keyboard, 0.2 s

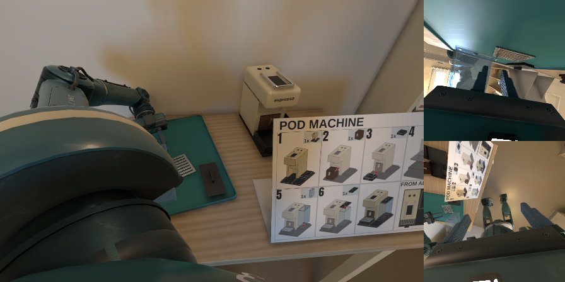R 335 -45 110, 0 100 0, 64 0 -77, 110. L -168 444 461, 43 47 -77, 87 2 50, 28. Base. Head 50 41. Camera 506, 0 66 75, 100 0 0

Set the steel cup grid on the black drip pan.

L> d3 f5 s4
